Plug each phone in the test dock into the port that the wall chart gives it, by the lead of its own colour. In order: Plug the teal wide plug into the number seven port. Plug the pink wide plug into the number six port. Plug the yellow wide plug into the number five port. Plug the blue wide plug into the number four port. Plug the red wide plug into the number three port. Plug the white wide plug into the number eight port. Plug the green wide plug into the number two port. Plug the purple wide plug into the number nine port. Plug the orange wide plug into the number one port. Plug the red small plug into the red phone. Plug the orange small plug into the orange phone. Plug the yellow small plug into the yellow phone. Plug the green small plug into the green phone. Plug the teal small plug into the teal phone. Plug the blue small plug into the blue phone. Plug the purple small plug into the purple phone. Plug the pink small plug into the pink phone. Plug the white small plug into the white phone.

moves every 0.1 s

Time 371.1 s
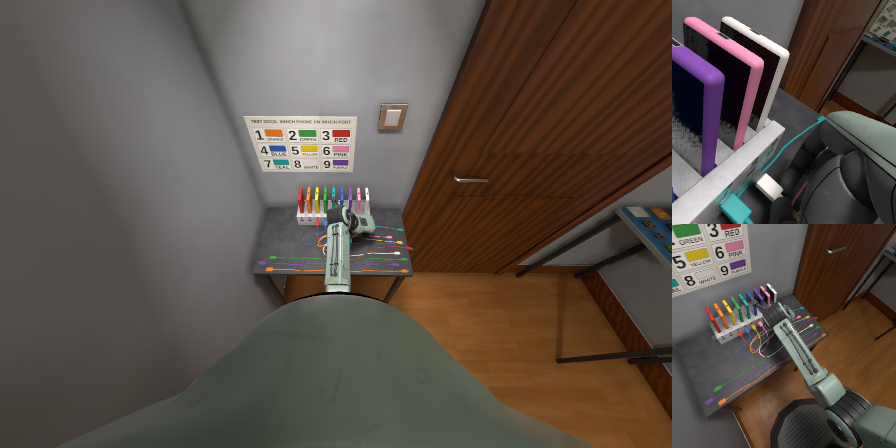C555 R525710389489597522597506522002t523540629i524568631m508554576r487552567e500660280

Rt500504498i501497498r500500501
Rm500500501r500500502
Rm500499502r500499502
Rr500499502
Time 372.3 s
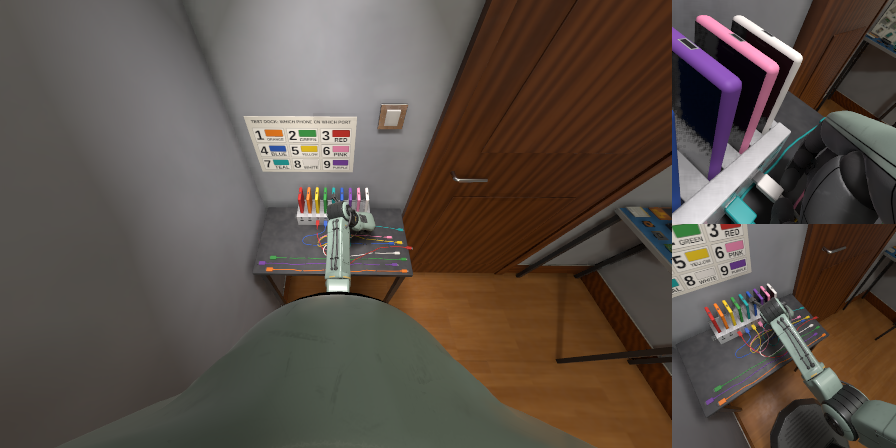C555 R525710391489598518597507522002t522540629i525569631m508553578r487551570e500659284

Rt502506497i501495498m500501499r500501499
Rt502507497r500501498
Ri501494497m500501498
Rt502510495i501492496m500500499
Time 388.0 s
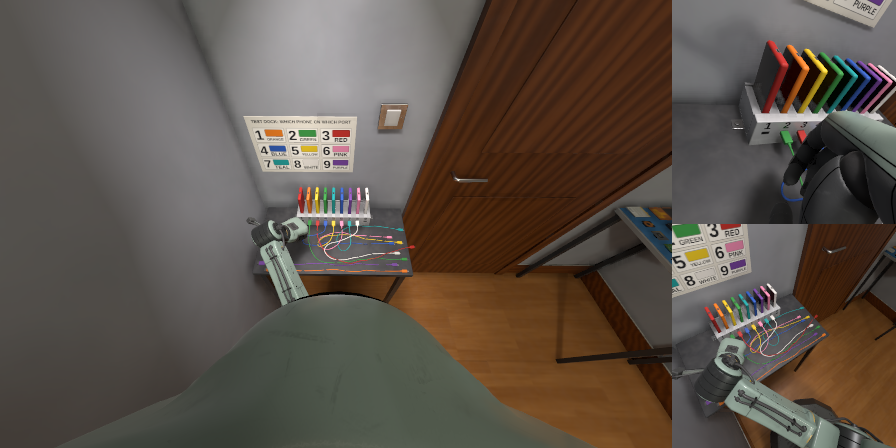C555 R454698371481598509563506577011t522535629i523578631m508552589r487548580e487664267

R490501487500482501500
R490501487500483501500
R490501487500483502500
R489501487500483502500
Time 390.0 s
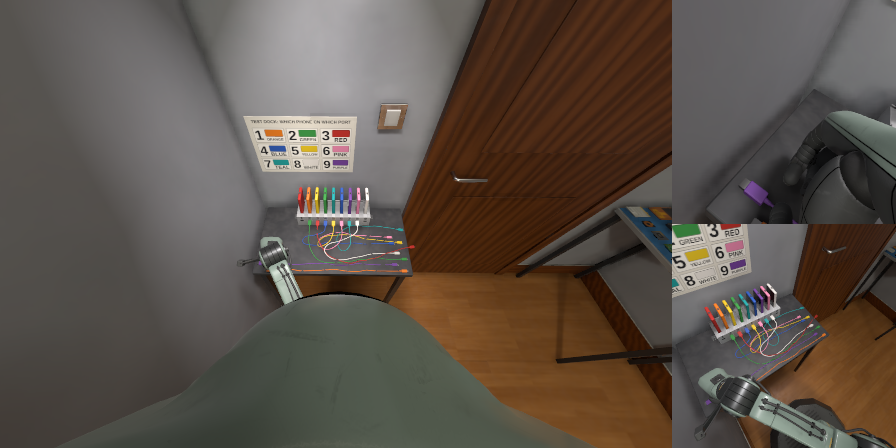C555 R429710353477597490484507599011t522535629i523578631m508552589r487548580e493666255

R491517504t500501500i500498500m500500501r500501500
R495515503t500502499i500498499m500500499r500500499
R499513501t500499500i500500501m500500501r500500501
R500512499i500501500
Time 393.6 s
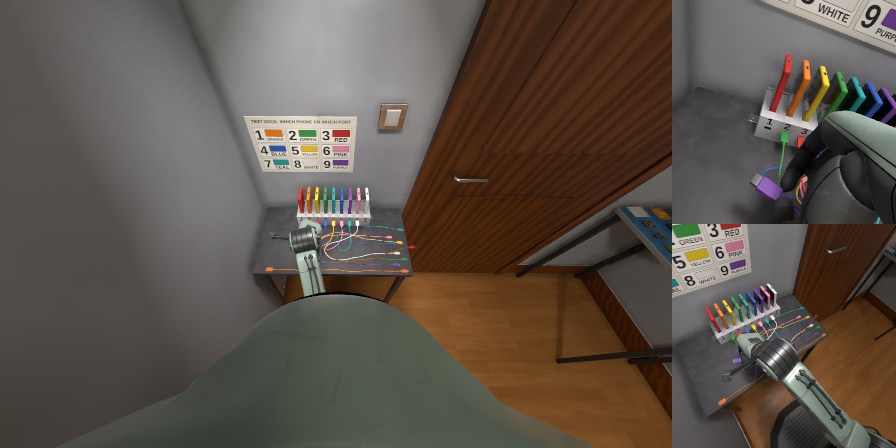C555 R469691362474597501531507595002t523541628i524569632m508554576r487551568e497666253

R540501510501518499500
R540501511501518499500
R540501511500518499500
R540501511500518499500
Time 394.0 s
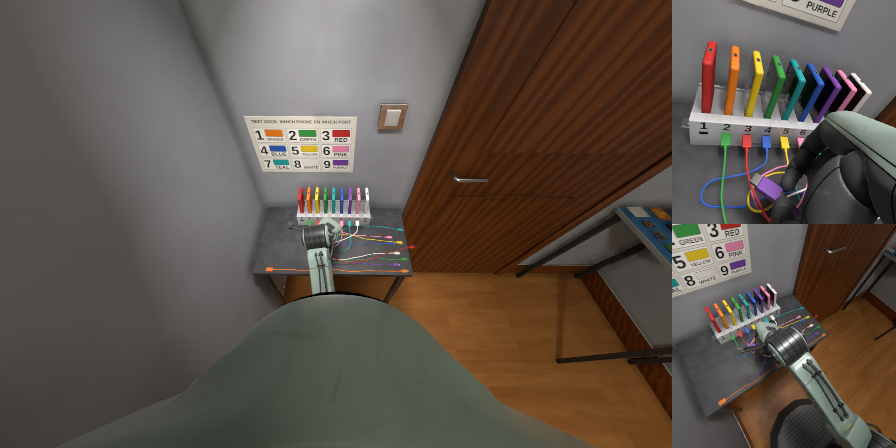C555 R486691367476597508555506583002t523541628i524569632m508554576r487551568e497666254

R540501511500518499500
R539501511500518499500
R539500511500518499500
R540501511500518499500
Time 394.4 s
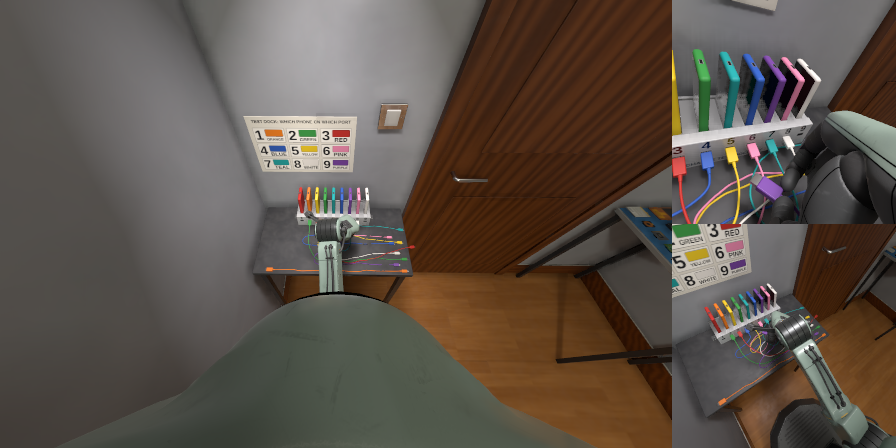C555 R504691372479597514575507566002t523541628i524569632m508554576r487551568e498666259

R540501511501518499500
R539502511501518499500
R537505511500518499500
R534509511500517499500
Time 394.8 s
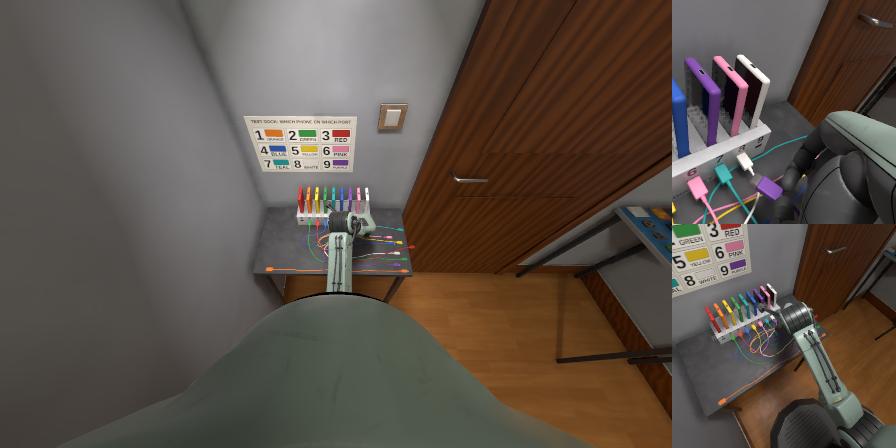C555 R521693376484597520590506543002t523541628i524569632m508554576r487551568e500664266

R529517512500517499500
R525524512500516499500
R519527512501515499500
R514528511501513500500
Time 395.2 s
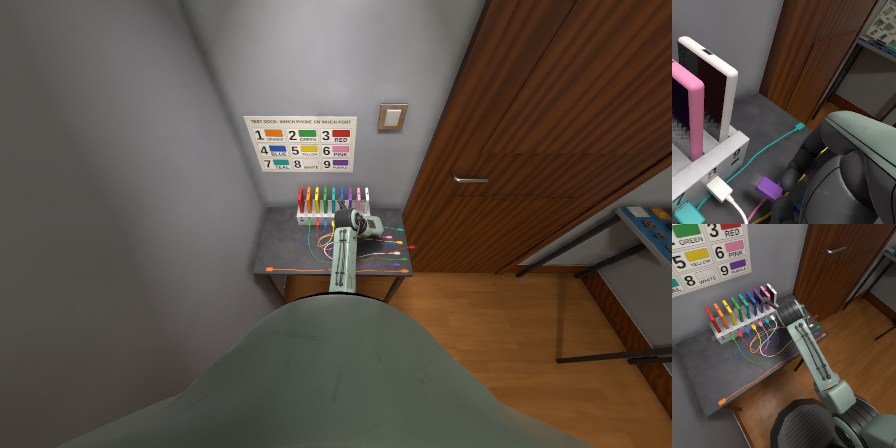C555 R532704382489597523598506521002t523541628i524569632m508554576r487551568e501663273

R509522512500509500500
R505514512500505499500
R502507513500503499500
R500503513t501507497
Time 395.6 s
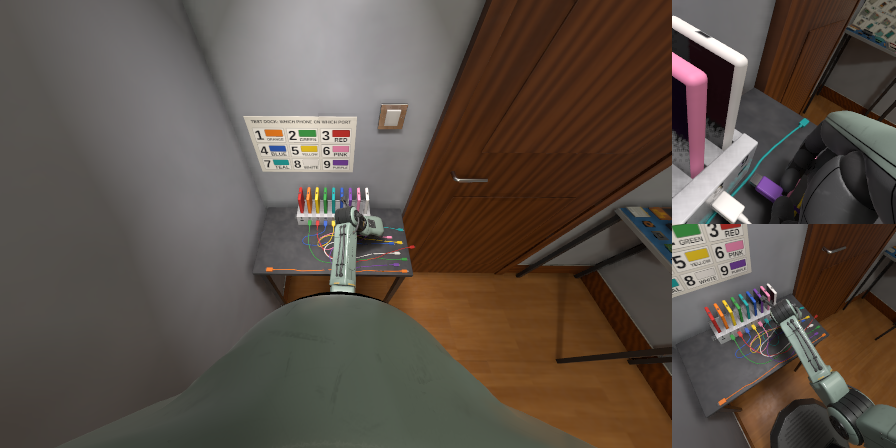C555 R534709387491597524599506513002t523541628i524569632m508554576r487551568e502661279

R500500509t501506497i501494497r500500499
Rt501504498i501496498
Rm500499501r500500501
Rm500499502
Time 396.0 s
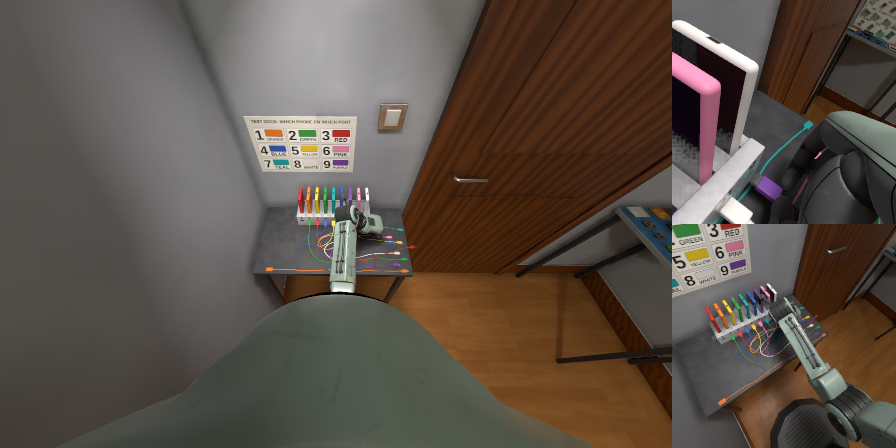C555 R534709389491597524599506513001t523541628i524569632m508554576r487551568e502660282

Rr500499502
R499499501500499498500
R499498503499499497500
R499499504
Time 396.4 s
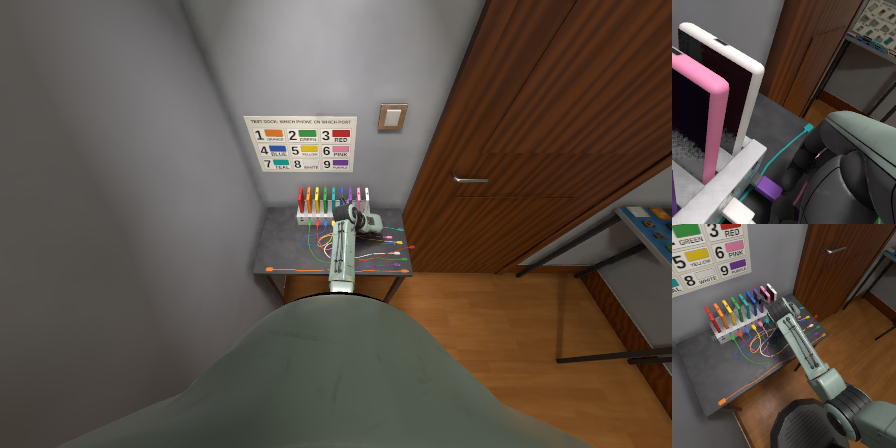C555 R534709389494597523599503514001t523541628i524569632m508553578r487550569e502660282

R500500504
R500500504
R500499504
Rt501505498i501495498
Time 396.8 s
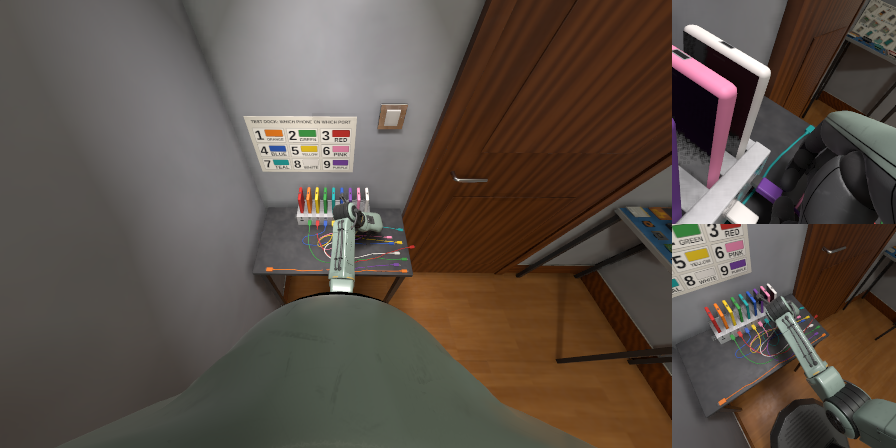C555 R534709391494597522599503514001t522541628i524569632m508553578r487550569e502659284

R499500503i501494497m500500499r500501499
Rt502506498
Rt502507497i501493496
Rt502508497i502492496m500501499r500500499
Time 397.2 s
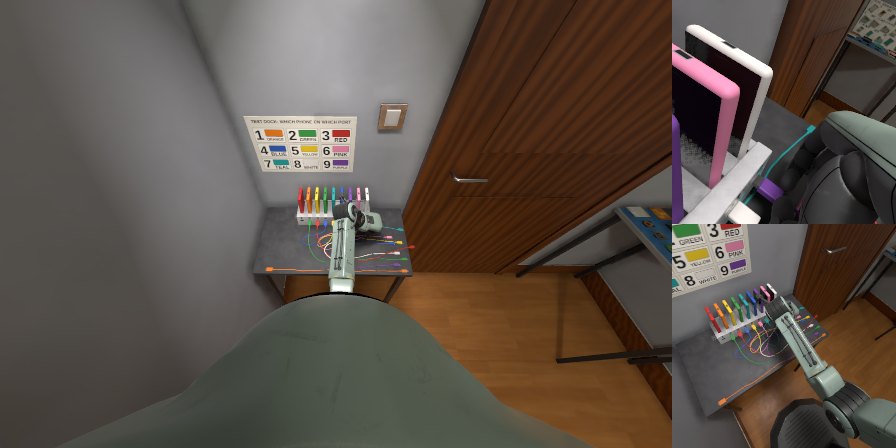C555 R534709391494597523599503514001t523541628i524569632m508553577r487551568e502659284

Rt502508496
R500499503t503513494i503487493
R499499506t503518490i503482489
R498499508t503519490i503481489
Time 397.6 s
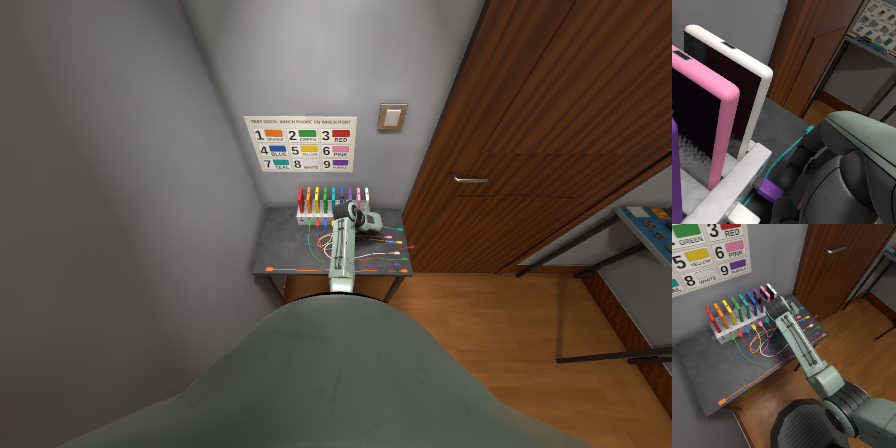C555 R534709391494597522599503514002t522541628i526570632m508554576r487551568e502659285

R498498510i503481488
R497499512
R498499513t506520489
Rt505519490i504480488
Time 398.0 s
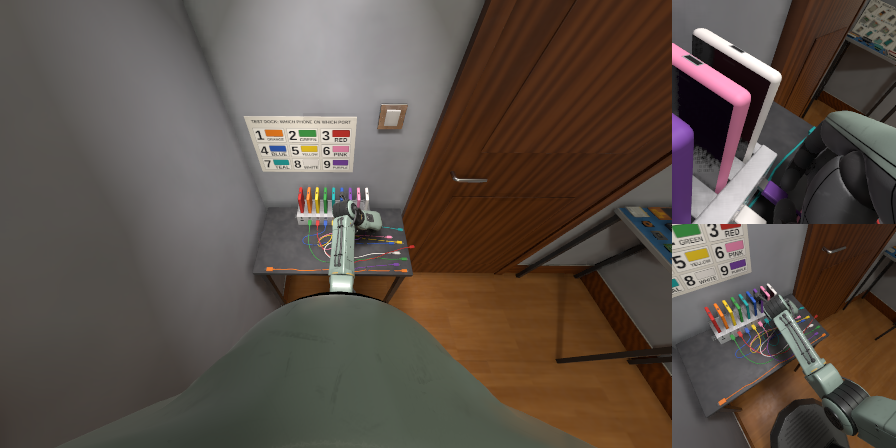C555 R534709393494597522599503514002t519541629i524570632m508554576r487551568e502658287

R498498510
hold
R498499508
hold
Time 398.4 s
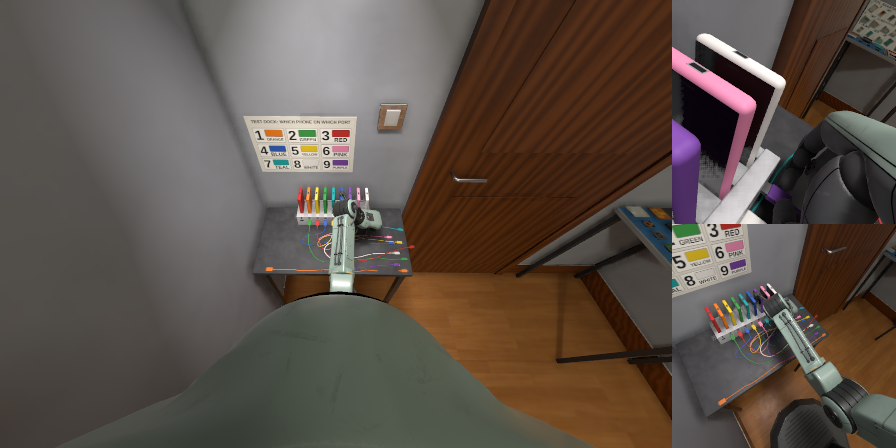C555 R534709394494597523599503513002t520541630i525570632m508554576r487551568e502657288

hold
hold
R497500505
R497500506
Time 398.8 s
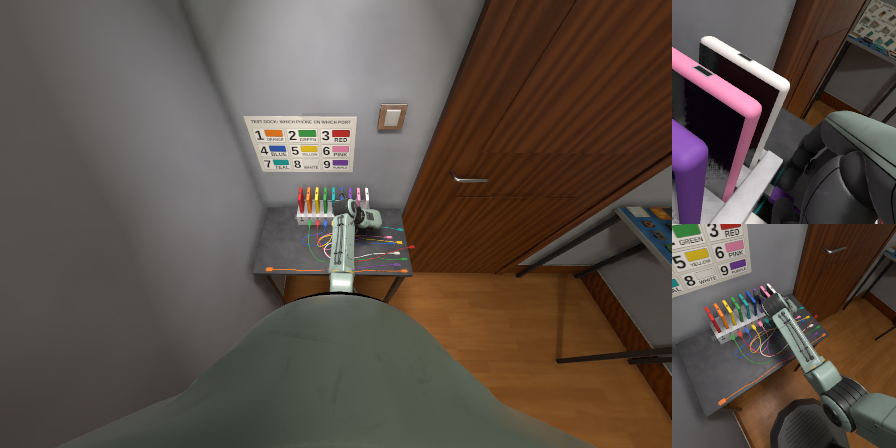C555 R534709395494597523599503513002t521541630i525570632m508554576r487551568e502657288

hold
hold
Rt503518490i503482489m500500499
R498500503t502514492i502486491r500501499
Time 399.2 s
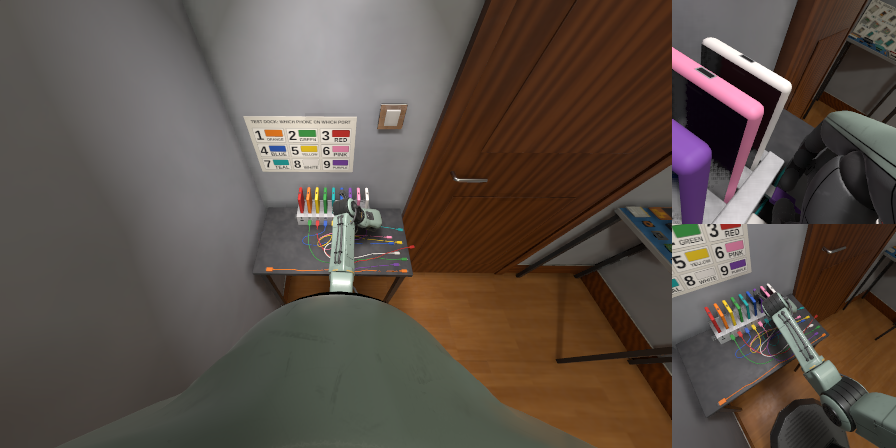C555 R534709395494597523599503514002t520541630i524570632m508554576r487551568e502657288

R499500502t502511494i502488493
Rt502509495i502490494
Rt502508496i501491495
Rt502507496i502492496
Rt502506497i502493497
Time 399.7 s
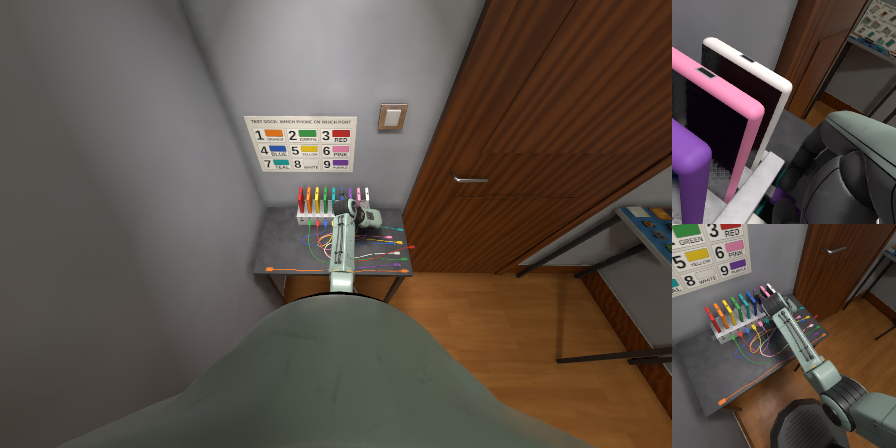C555 R534709395494597523599503514003t521540630i524570632m508554575r487552567e502657288

Ri501493497
Ri501494497m500500501r500499501
Rt501505498
Rt501504498i501496498
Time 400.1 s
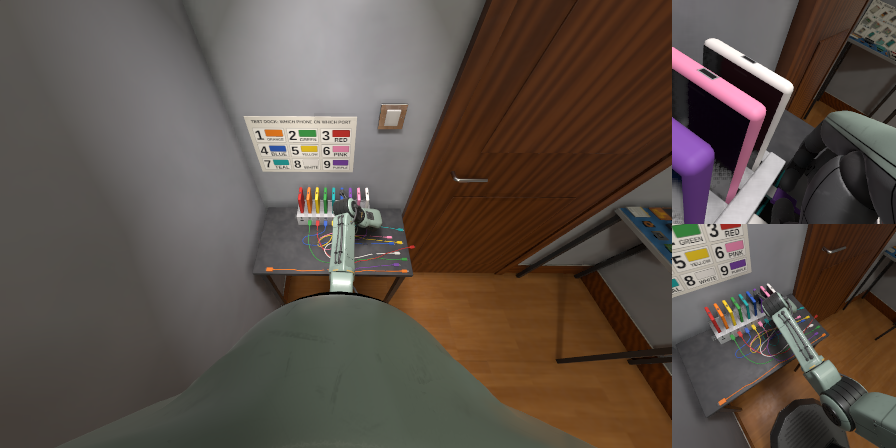C555 R534709395494597523599503514003t522540629i525570632m508554576r487551568e502657288

Rt500501499i500498499r500501500
R500499501t500499500i499500500m500500499r500501499
Ri500501500
R500500500t500499500i500502500
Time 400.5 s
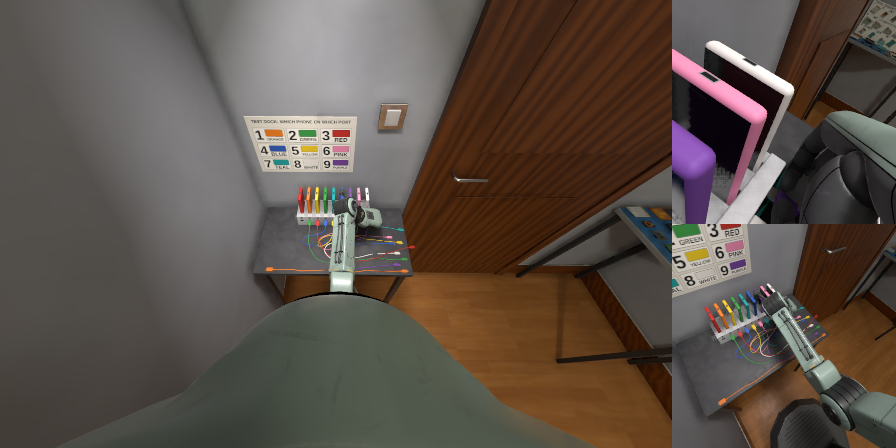C555 R534708395494597523599503514004t522539629i524570632m508554575r487552567e502657288

Rt500498500i500503500m500500501r500499501
Rt500495500i499506499m500499506r500498506
Rt500497500m500498509r500499507
Rt501499500m500498509r500499506
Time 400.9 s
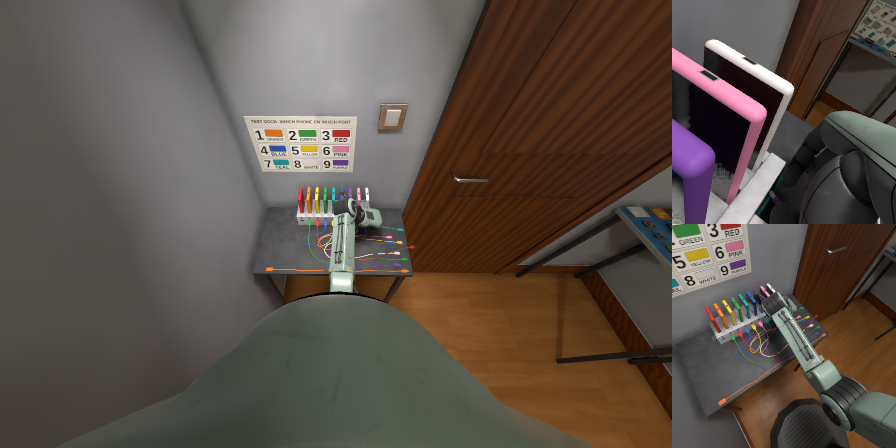C555 R534709395494597523599503514009t522536629i523576631m508552583r487551573e502657288

Ri500500499m500500507r500499506
Rm500500505r500498505
Rr500499504
R500500499t500501499m500500502r500499502
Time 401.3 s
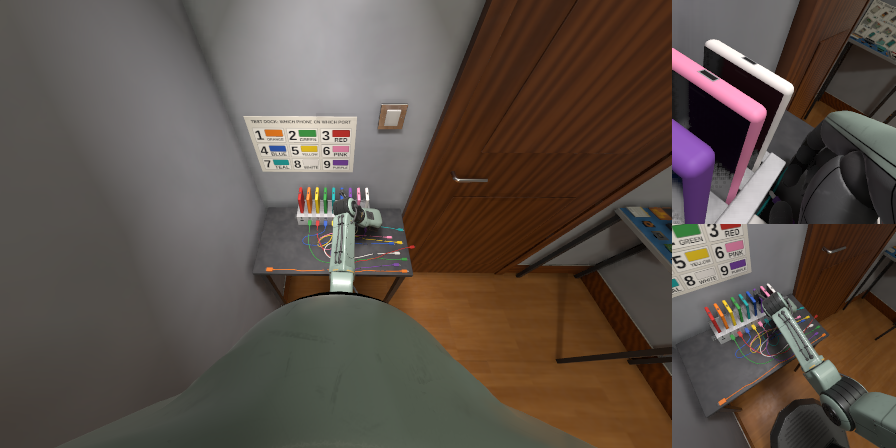C555 R534709395494597523599503514008t522536629i524576630m508552589r487549579e502657288

R500501494
R501502488r500500501
R501502486
R501503487i500499500
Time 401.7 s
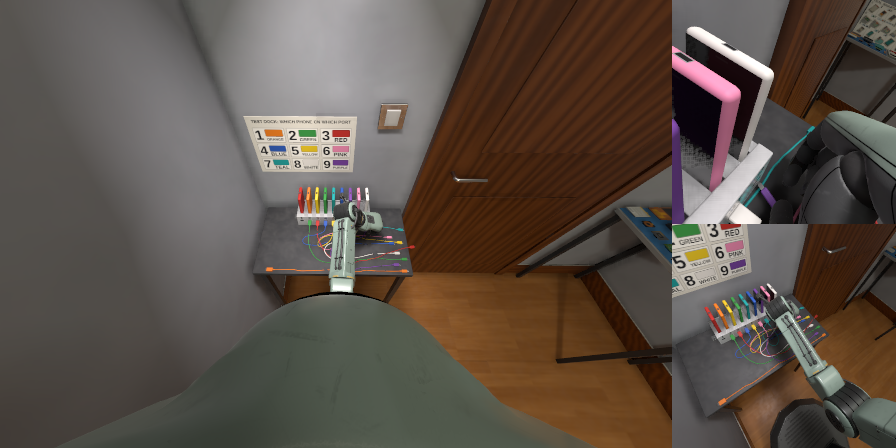C555 R534709391494597523599503514007t522537628i524576630m508552589r487549580e502659284

R501507492
R501509498t500502499i500497499m500500498r500500498
R500507499t500502500i500499500m500500501r500499500
Rt500501500i500498500m499500500r500500499
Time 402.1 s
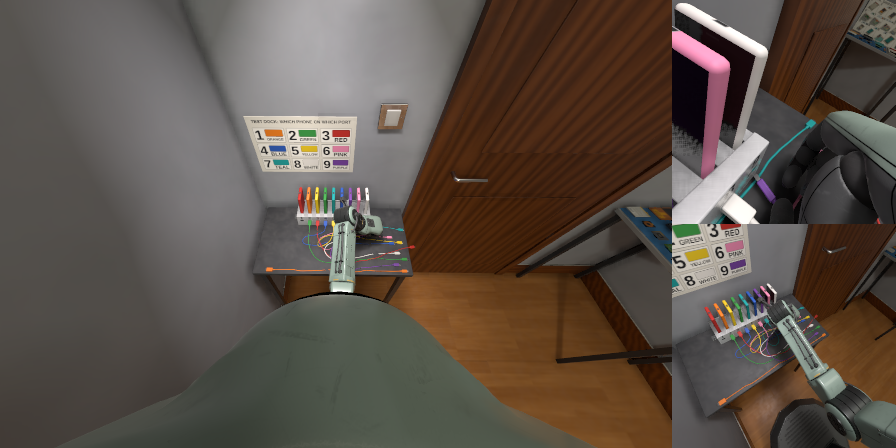C555 R534712389494597523599503514005t523539628i524574630m508552589r487548579e502660282

R500500500t500499501i500500501m500500501r500500501
Ri500499500
Rt500502499i501497499m500500498r500500499
Rt499503500i500497500m500500501r500500501
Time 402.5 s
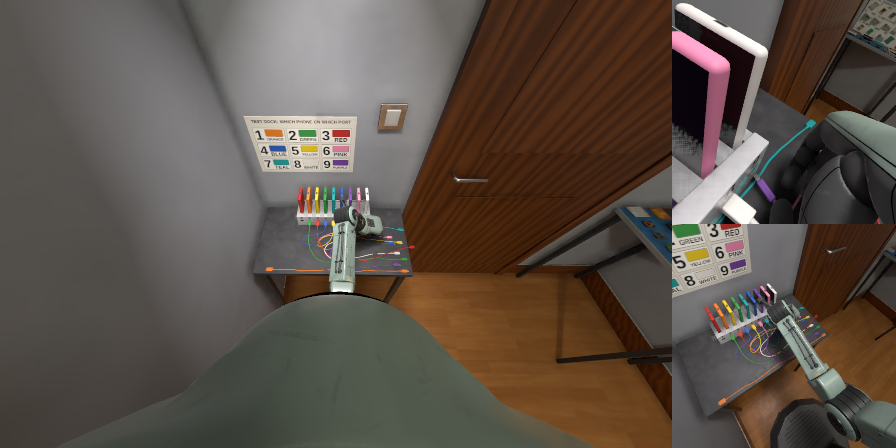C555 R535712389494597523599503514004t523539628i524572630m508552588r487548579e502660282

Rt499505500i500495500m500500501
Ri500496501r500500501
Rt500504500i501495500
Rt500503500i500495500
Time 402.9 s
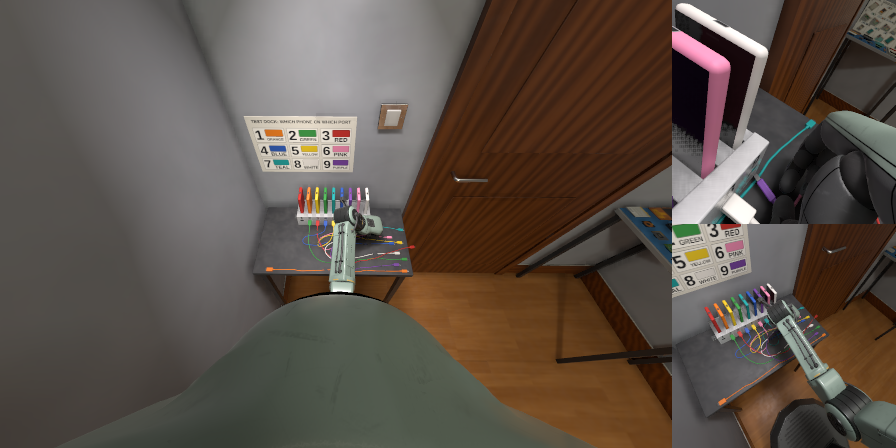C555 R535712389494597523599503514000t522543629i525567631m508552590r487548580e502660282

Rt500504500i500495500
Rt500504500i500495500
Rt500504500i501495499
Rt500505500i501496499
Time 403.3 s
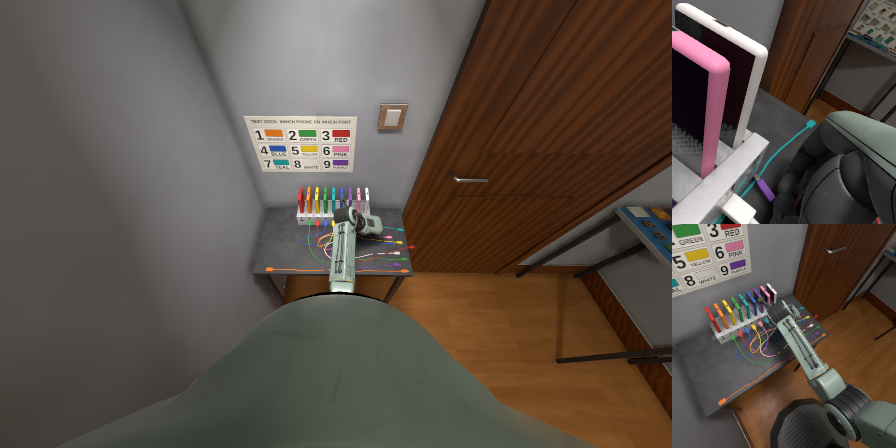C555 R535712389494597523599503514000t522546629i525562631m508552590r487548580e502660282

hold
Rt500506499
Rt500506499i500497498
Rt500506499
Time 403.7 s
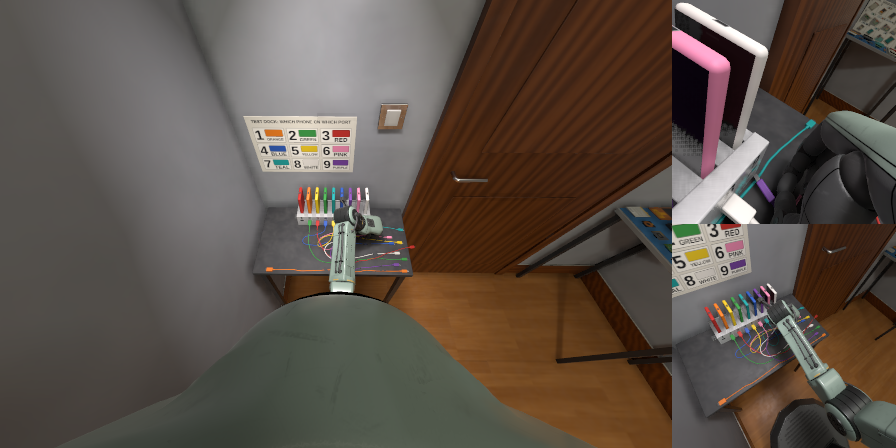C555 R535712389494597523599503514000t521549630i525563632m508552590r487548580e502660282

Rt501503498
Rt501505496i501494496m500500497r500500497
Rt501502498i500498498m500500496r500500496
Rt501502498i501499498m500500497r500500498
Rr500500499
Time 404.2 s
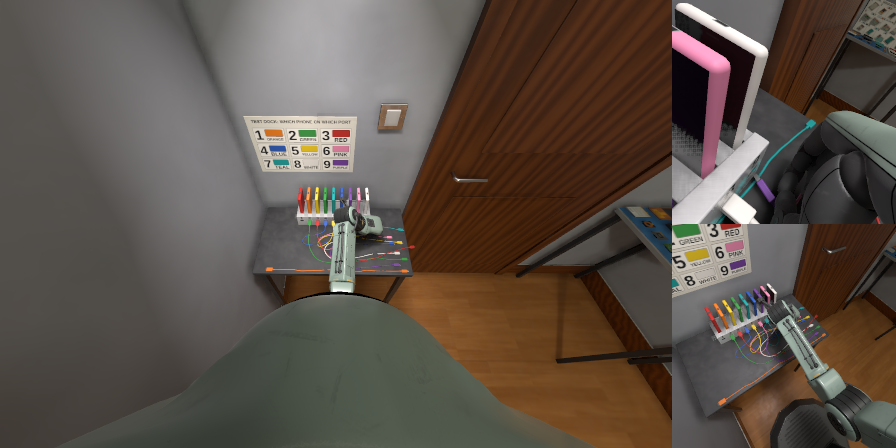C555 R535712389494597523599503514000t522549629i525564631m508552586r487548577e502660282

Rm500500499
Rm500500498r500501498
Rt501500499i500500499m500500499r500501499
Rt500494500i499506500m500500502r500500501
Rt500489500i499511500m500500504r500499504
Rt500490500i498510500m500500504r500499504
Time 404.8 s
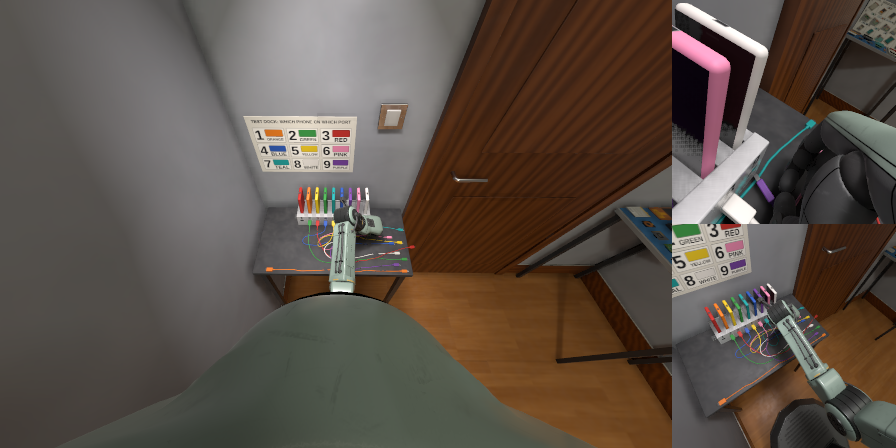C555 R535712389494597523599503514000t522544629i525569631m508552587r487549577e502660282

Rt500492500i499506500
hold
hold
Ri500499500
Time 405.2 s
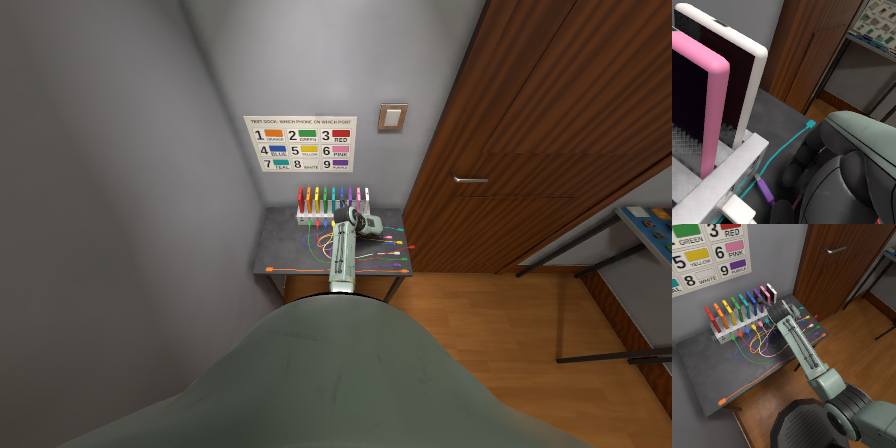C555 R535712389494597523599503514007t522537628i524575631m508552589r487548580e502660282

R499502500501498500500
R497504501503496499500t500499501
R497507501503496499500
R498509501
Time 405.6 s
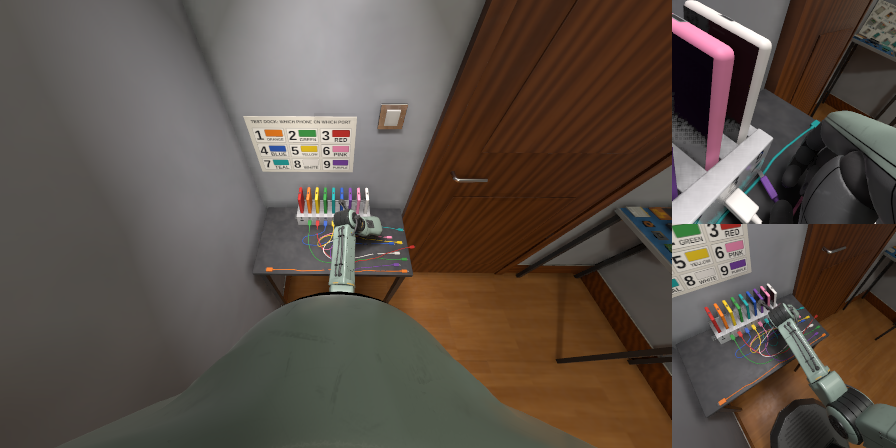C555 R534714390493597525598502519007t522537629i524574631m508552589r487548580e501660280

R500511500
R500511499
R500507500
R500503500t500500501
